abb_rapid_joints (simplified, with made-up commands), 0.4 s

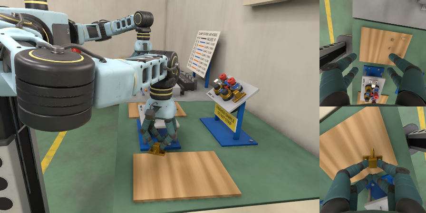R joints 73 62 -80 122 80 -90 -94, 402 -219 87, 0 0 -100, -89 46 0, 12, tips 18 -14 130, 19 14 131, -19 4 130, -19 -6 130. L joints 92 70 -78 121 98 -101 -120, 396 266 206, -1 0 -100, 99 13 -1, 69, tips 19 43 131, 19 -43 131, -19 -43 131, -19 43 131. Torso joints 725. Base. Camera 308 -759 392, 16 93 -34, 99 -16 3
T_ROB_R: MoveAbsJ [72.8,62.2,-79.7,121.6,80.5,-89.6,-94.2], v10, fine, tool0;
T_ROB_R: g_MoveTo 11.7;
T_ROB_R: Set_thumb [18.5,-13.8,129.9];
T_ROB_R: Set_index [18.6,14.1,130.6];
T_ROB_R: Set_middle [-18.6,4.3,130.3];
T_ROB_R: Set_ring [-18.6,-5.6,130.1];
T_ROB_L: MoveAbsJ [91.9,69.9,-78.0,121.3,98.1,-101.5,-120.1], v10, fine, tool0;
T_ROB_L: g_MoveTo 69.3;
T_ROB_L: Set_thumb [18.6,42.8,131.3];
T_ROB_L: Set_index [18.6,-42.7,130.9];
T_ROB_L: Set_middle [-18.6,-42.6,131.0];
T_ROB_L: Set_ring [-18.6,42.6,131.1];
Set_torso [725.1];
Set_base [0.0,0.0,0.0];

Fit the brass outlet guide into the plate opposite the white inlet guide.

T_ROB_R: MoveAbsJ [74.7,53.5,-76.4,119.0,82.8,-95.2,-32.7], v150, fine, tool0;
T_ROB_R: g_MoveTo 0.0;
T_ROB_R: Set_thumb [18.5,3.3,122.0];
T_ROB_R: Set_index [18.6,-12.5,115.7];
T_ROB_R: Set_middle [-18.6,-20.6,113.7];
T_ROB_R: Set_ring [-18.6,18.8,114.1];
T_ROB_L: MoveAbsJ [91.8,70.1,-78.0,121.4,98.0,-101.4,-120.2], v10, fine, tool0;
T_ROB_L: g_MoveTo 69.2;
T_ROB_L: Set_thumb [18.6,43.1,130.5];
T_ROB_L: Set_index [18.6,-43.0,130.9];
T_ROB_L: Set_middle [-18.6,-43.4,130.9];
T_ROB_L: Set_ring [-18.6,43.4,131.0];
Set_base [-0.2,-0.1,0.0];
